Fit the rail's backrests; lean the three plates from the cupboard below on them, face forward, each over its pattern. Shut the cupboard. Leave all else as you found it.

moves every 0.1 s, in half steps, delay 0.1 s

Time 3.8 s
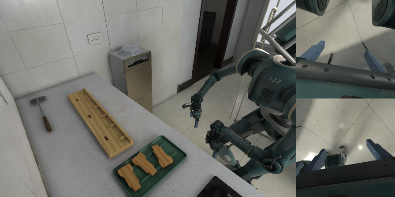C535 R579731488501600500495500600110e627660543 L594738427500600500505500400110e642687369

hold
E503490
E510465
E519433
E526407
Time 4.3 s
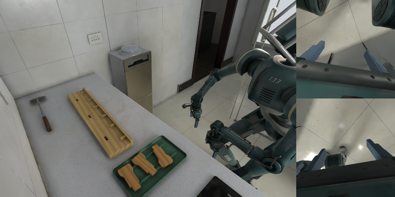C535 R579731488501600500495500600110e627660543 L594738427500600500505500400110e642687369

E528400
E524413
E516444
hold
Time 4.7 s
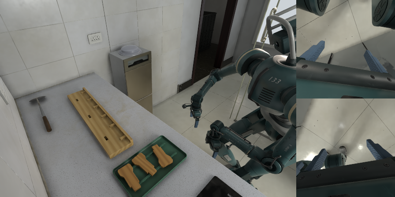C535 R579731488501600500495500600110e627660543 L594738427500600500505500400110e642687369

hold
hold
hold
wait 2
L487476493508504503460
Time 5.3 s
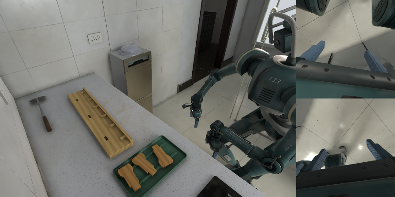C535 R579731488501600500495500600110e627660543 L594738427500600500505500400110e642687369

L472450484516508505460
L458424476525514508460
L447406475531518511460
L440392479533520513500
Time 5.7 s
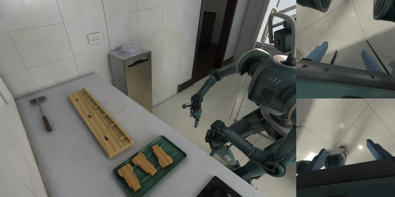C535 R579731488501600500495500600110e627660543 L589728424497599511499511401089e641687364

L439390488531520511500
L435388496529520511500
L434390504525520512500
L433392512523520512500
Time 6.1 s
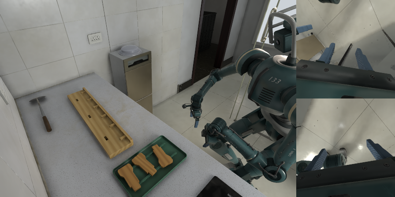C535 R579731488501600500495500600110e627660543 L576705421492593535482534408058e633683357

L431394518519520512500e419464509
L428394521517520511500e405448499
L428398521513522511500e405438497
L423400513509522513500e407426490
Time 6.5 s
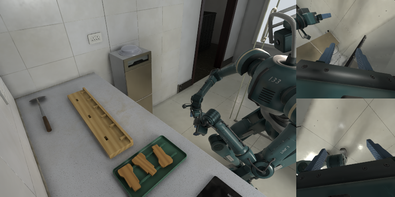C535 R579731488501600500495500600110e627660543 L560681424491586550465545418058e615675358

L418406505507524515500e417422497
L412414486504526518500
L413424468500526520500
L414440442494524523500
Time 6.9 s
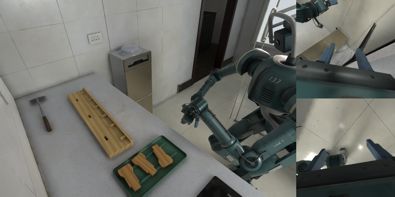C535 R579731488501600500495500600110e627660543 L540659424492582556443543430058e594655358

L416454419490524523500
L425472402488522523500
L434486392488520523500
L441496385486518523500
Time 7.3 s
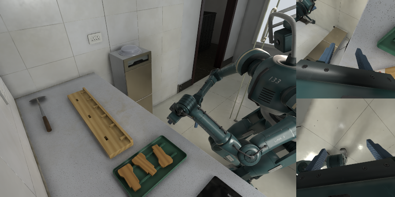C535 R579731488501600500495500600110e627660543 L525651409489584553427529438058e589644353

L445500382486516523500
L451506384486516521500
L454508388486516521500
L463508407488512517500
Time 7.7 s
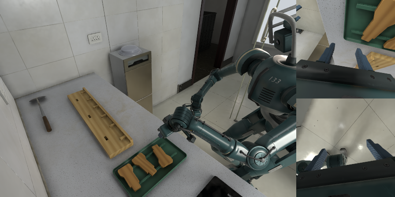C535 R579731488501600500495500600110e627660543 L512651383481586547416511446058e589636344

L474506430491508513500
L487502465495504507500
hold
L500500500
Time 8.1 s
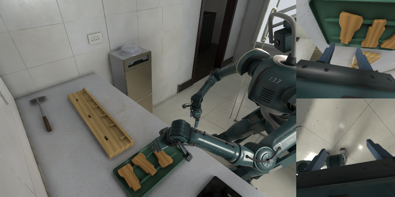C535 R579731488501600500495500600110e627660543 L507652368477587543412500452058e589632340

hold
L500504500
L499520506
L497540510
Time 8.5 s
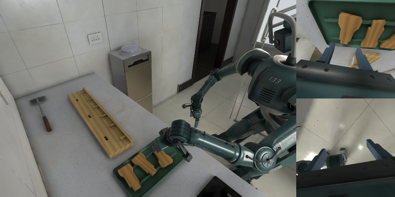C535 R579731488501600500495500600110e627660543 L506653368476588542412499452058e589632340

L495554512500500498500
L495556511
L497546508
L498530504
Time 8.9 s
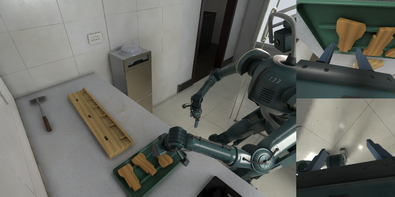C535 R579731488501600500495500600110e627660543 L506664371477588542412500452058e590636341

L500522500
L500520500
L500512500
hold
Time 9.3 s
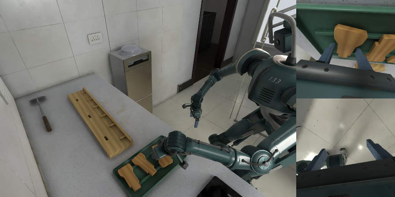C535 R579731488501600500495500600110e627660543 L506669371477588542412500452058e591639342

hold
L500500500498500500460
L500500500498500500460
L500500500500500500460
L500500500500500500460
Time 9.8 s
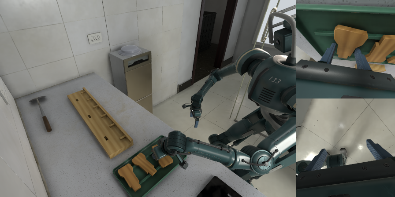C535 R579731488501600500495500600110e627660543 L506669371477588541412500452048e591639342

L500500498500500500490
L500500500500500500490
L500500500500500500490
hold
L500486500
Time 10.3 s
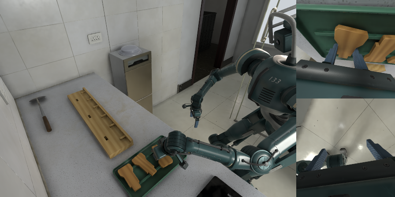C535 R579731488501600500495500600110e627660543 L506669371477588541412500452041e591639342

L500460500
L502440500
L502436500
L500452500
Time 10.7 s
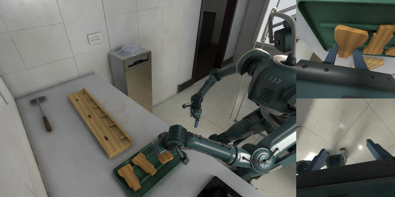C535 R579731488501600500495500600110e627660543 L506660371477588541412499452041e589636341

L500476500
hold
hold
R502480496491498493500 L497498514491508509500
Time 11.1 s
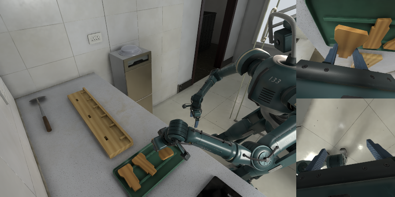C535 R579731488501600500495500600110e627660543 L506655371477588541412500452041e588633342

R503458492482498482500 L495494531480520518500
R505434486473496472500 L494488549466532527500
R508418481467494467500 L491484559459540532500
R510402479463494463500 L492484567453544532500
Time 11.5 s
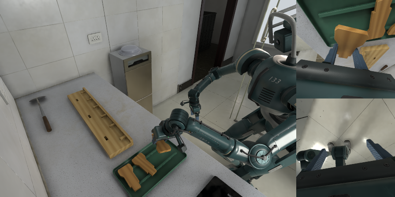C535 R580720486516598486494515599110e626657544 L505653379470591530407478470041e588633343

R514392479460494459500 L492482567451546533500
R516384480462496461500 L492482565451544531500
R518376480465498463500 L494482565448544529500
R520374480469498467500 L496480565448544527500
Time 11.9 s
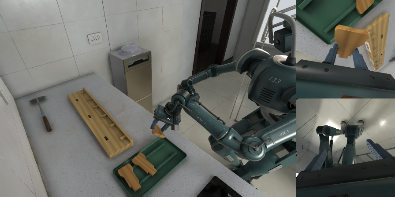C535 R583696481542582460499544590110e621653546 L503649393455589509413454516041e585631348

R524374482475500472500e483466514 L496480563446542525500
R527376484482502480500e488456521 L498480564444540525500
R531376485487504485500 L500478566444540525500
R533378487491506491500 L500478564442536523500
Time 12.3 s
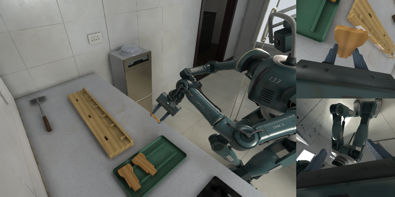C535 R588669477555565448509558581110e618646548 L502645407438578491434455560041e582627356

R535382487498506496500 L499478560444532519500
R537384489502508500500 L501482552451526514500
R539386488505510506500 L501488538465518511500
R541388490507510509500 L500494520482508506500
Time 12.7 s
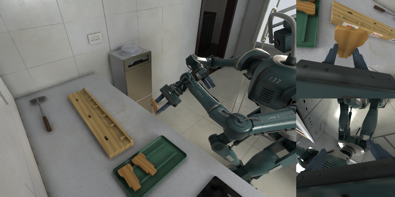C535 R596643475553564444514559580110e618638552 L502640419425563479456477587041e579621365

R543390490511510513500 L501498506494502503500
R543392490514512517500
R543392492516512521500 L500500498
R543394492516512523500
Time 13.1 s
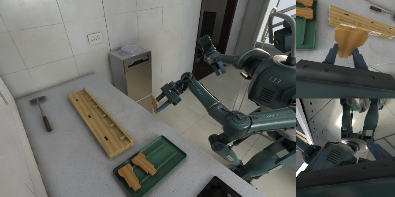C535 R605619473540575447514553584110e613627553 L502640421423560477458480589041e579620368

R543394492516512523500
R544396494518512524500
R544400494518512524500
R538416495516510521500
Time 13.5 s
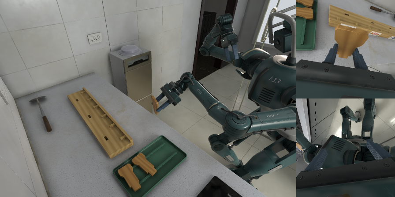C535 R614596472520587455512543589110e601608547 L502640421423560477458480589041e579620367

R526438496511508515500
R512468497505504508500
hold
R500500500500500500500
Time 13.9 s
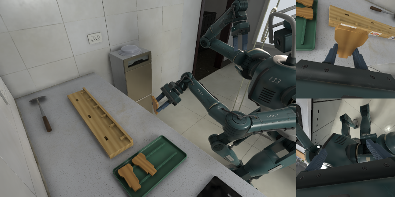C535 R619585471510591461512538592110e597591540 L502640421423560477458480589041e579620367

hold
hold
hold
B501499500
B503496501
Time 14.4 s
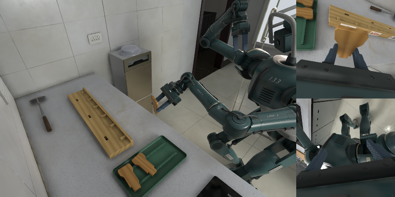C535 R619585471510591461512538592110e597591540 L502640421423560477458480589041e579620367

B505494503
B508491504
B510488504
B512486505
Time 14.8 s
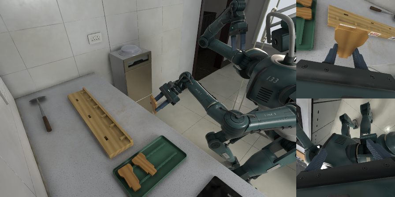C535 R617585473510591461512538592110e594591542 L500640422423560477458480588041e577620369

B513484506
B515482507
B518479507
B520477508
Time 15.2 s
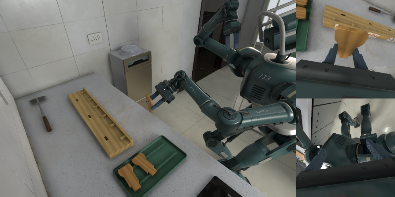C535 R610585479511591461510538592110e586591547 L494640426424560476456480588041e572620374

B521475509
R500500500 B523473510
B524471510
B526470511
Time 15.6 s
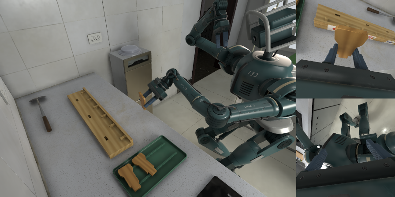C535 R599585488512591461508538592110e573591555 L485640431424560473454480586041e564620382

B528468512
B529466513
B530464513
B531464513
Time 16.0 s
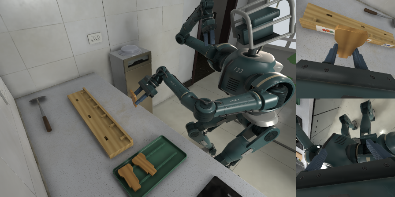C535 R584585498513591462504538592110e556591565 L472640438425560471451480585041e553620391

B532463513
B532463514
B533461514
B534460514
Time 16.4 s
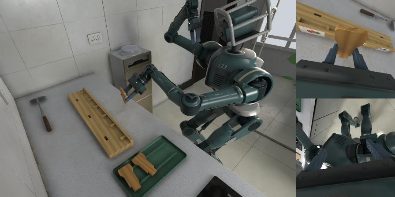C535 R566585510515591462501538592110e536591576 L457640445427560468447480583041e540620402

B533461514
B533461515
B533461515
B534461514
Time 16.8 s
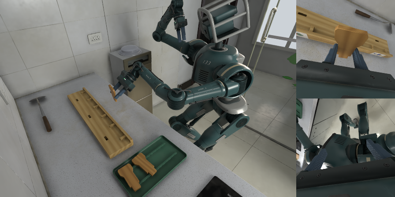C535 R547585522516591463497538592110e514591586 L441640453428560465444480580041e526620413

L500500500 B533462514
B533462514
B532462514
B532462513
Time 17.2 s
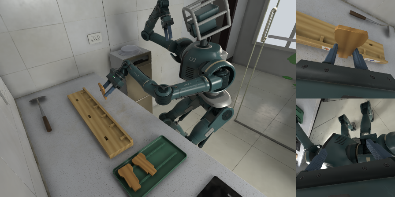C535 R528585533518591464493538592110e492591596 L425640459430560461440480578041e511620423

B531464513
B530465513
B529466513
B528468512
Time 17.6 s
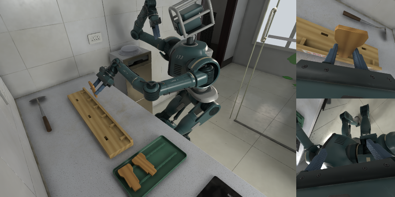C535 R509585542519591464489538592110e471591604 L409640464431560459437480575041e497620432

B526470511
B525471510
B523472510
B521475509
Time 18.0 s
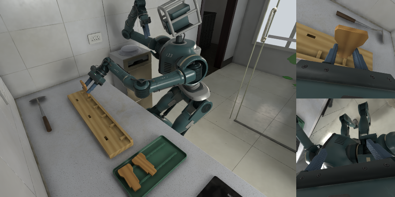C535 R493585550520591465486538591110e452591610 L396640468433560456435480573041e484620439

B520476509
B518479508
B516481507
B514484506
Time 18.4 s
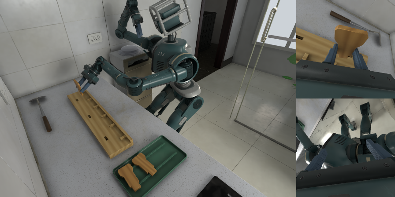C535 R480585555521591466483538591110e438591614 L385640471434560455433480571041e475620444

B512486505
B510488504
B508490503
B506493503
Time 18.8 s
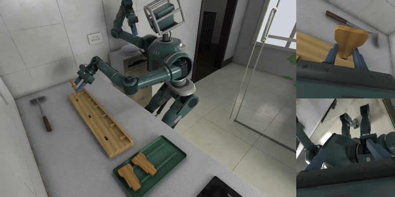C535 R473585558522591466482538591110e430591616 L379640473435560453432480570041e469620447

B503496502
hold
hold
hold
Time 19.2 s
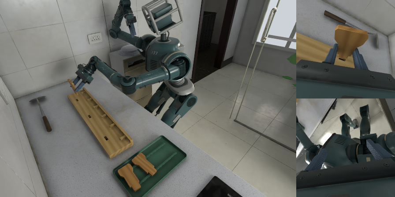C535 R470585559522591466481538591110e427591617 L377640473435560453431480570041e467620448

hold
hold
L490510508486506499500
L478522513471512499500
L473526518465516499500
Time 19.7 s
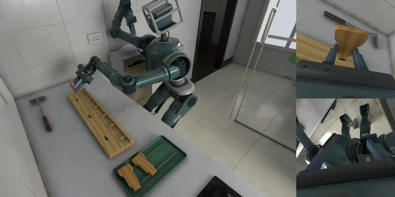C535 R470585559522591466481538591110e427591617 L376641473435558452432483572041e467620449

L476524514469514498500
L485514509482508499500
L495504503
hold
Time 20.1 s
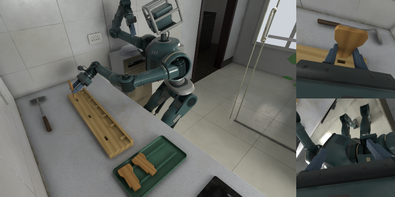C535 R470585559522591466481538591110e427591617 L372645476430548447439500579041e465621454

hold
L505518505500502498500
L510534511501504496500
L508538508
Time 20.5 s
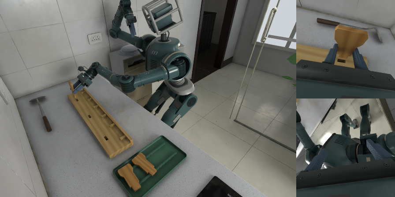C535 R470585559522591466481538591110e427591617 L372648477430549448440500580041e465621454

L503528503
L500520500
L500514500
L500514502
